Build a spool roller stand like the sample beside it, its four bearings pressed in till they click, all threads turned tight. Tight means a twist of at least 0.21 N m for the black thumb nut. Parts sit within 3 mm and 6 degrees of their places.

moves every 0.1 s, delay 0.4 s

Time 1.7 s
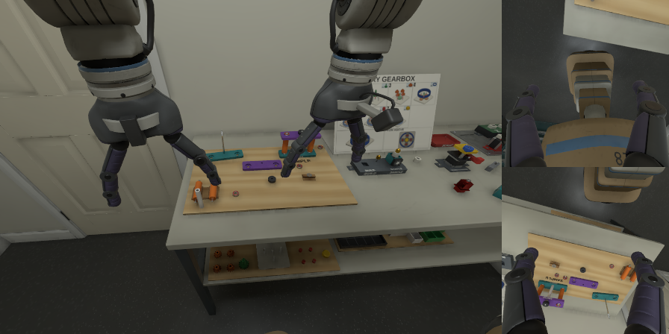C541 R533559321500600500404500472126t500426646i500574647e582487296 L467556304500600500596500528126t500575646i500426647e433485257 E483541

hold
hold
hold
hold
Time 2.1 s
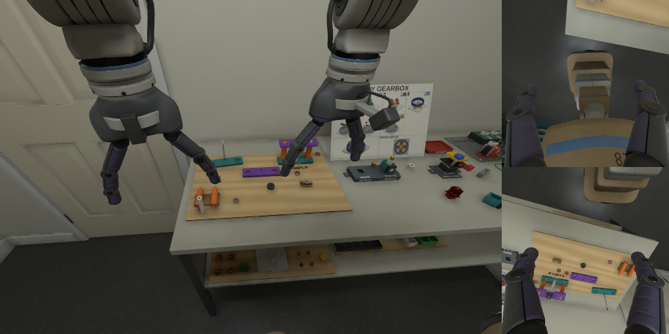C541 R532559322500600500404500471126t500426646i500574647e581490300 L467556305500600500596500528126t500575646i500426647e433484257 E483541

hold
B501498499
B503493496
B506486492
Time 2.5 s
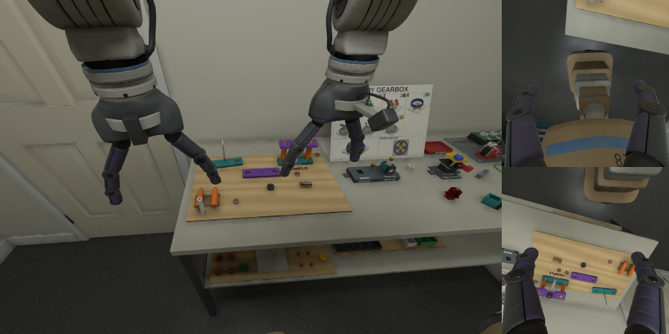C541 R532559322500600500404500472126t500426646i500574647e581489300 L467557305500600500596500528126t500575646i500426647e433484257 E483541

B509478487
L502499500 B512470483
B515463479
B517456476
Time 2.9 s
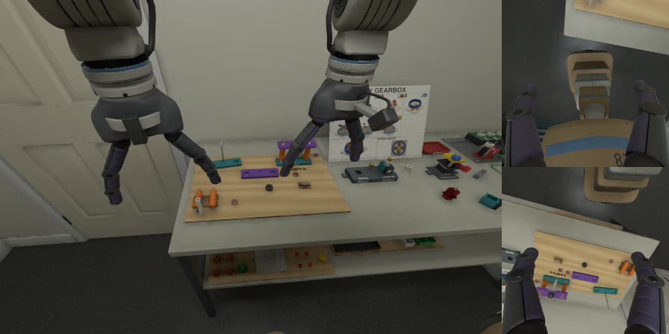C541 R532559323500600500404500472126t500426646i500574647e581489300 L467557305500600500596500528126t500575646i500426647e434484256 E483541

B520449472
B521445469
B523441466
R501499498 B524437465
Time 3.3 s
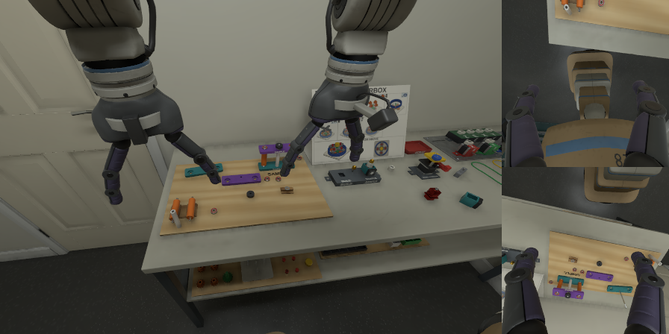C541 R532559323500600500404500472126t500426646i500574647e579489299 L467557305500600500596500528126t500575646i500426647e432484255 E483541

B525435464
B525434463
B526433462
B526433463
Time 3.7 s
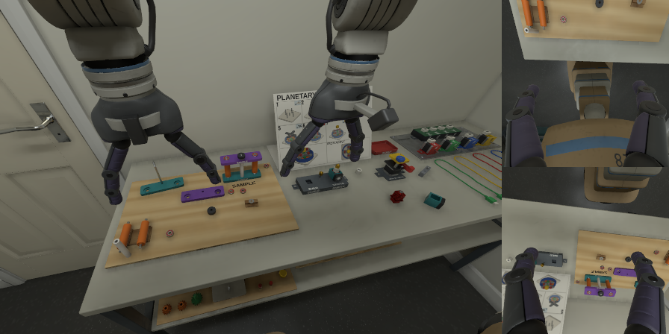C541 R532559323500600500404500472126t500426646i500574647e578489299 L467557305500600500596500528126t500575646i500426647e431484254 E483541

B525434463
B524437465
B522441467
B521444469
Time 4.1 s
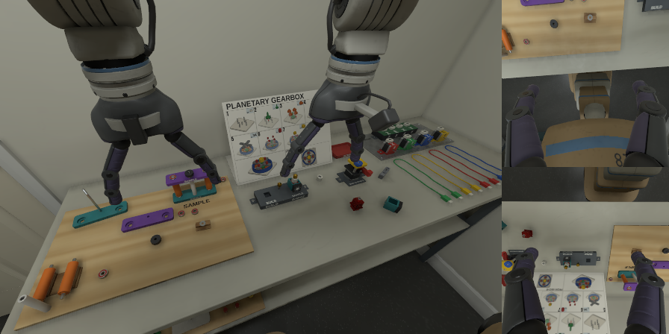C541 R532559322500600500404500472126t500426646i500574647e578489298 L467556305500600500596500528126t500575646i500426647e430483253 E483541

B519451472
B518456475
B516461478
B513468482
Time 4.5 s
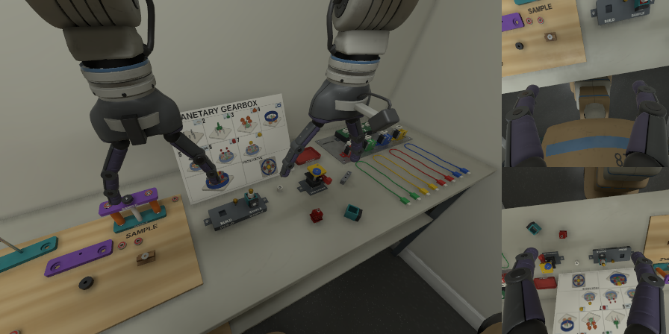C541 R532559322500600500404500472126t500426646i500574647e578489298 L467556305500600500596500528126t500575646i500426647e430483253 E483541

B510475486
B506484491
B503492496
hold
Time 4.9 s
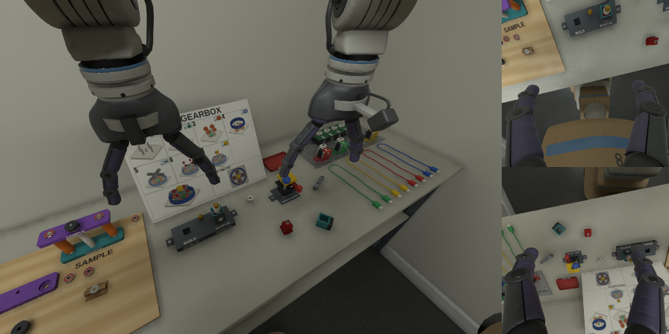C541 R532559322500600500404500471126t500426646i500574647e579489298 L466556305500600500596500528126t500575646i500426647e431483254 E483541

hold
hold
hold
E503500
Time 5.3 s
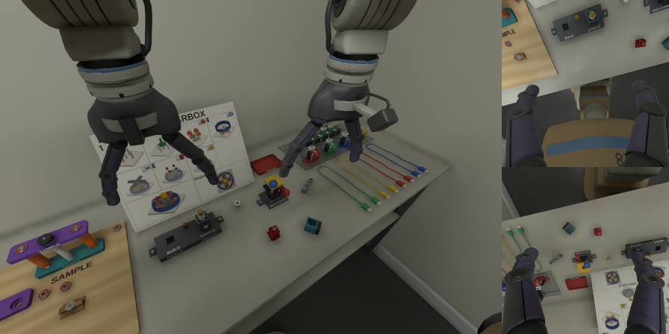C541 R532559322500600500404500471126t500426646i500574647e580489299 L466556305500600500596500528126t500575646i500426647e432483256 E483541

E518499
E546498
E580497
E612496
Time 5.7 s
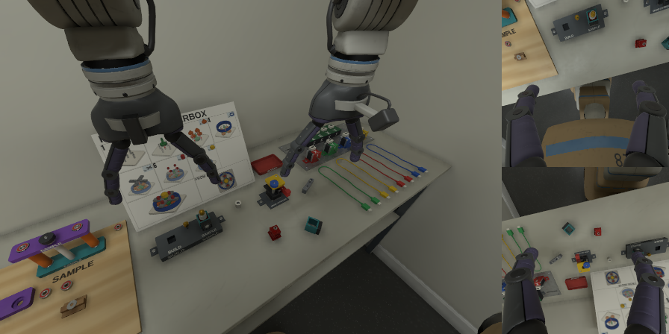C541 R532559322500600500404500472126t500426646i500574647e582489300 L467556305500600500596500528126t500575646i500426647e433484257 E483541

E636495
E648495
E645495
E630495
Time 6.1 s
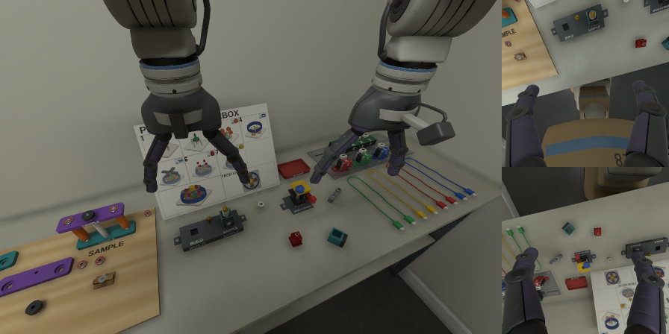C541 R551560313500600500400500492126t500426646i500574647e594489281 L483557310500600500600500508126t500575646i500426647e440484270 E495541

E604496
E570497
hold
hold
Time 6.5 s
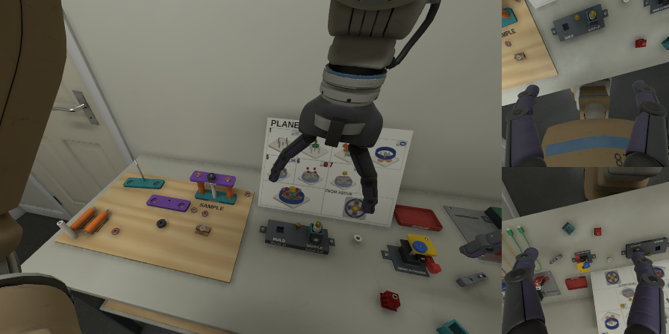C539 R589560268500600500414500551126t500426646i500574647e606489217 L531557305500600500586500449126t500575646i500426647e473484296 E530539

hold
hold
hold
hold
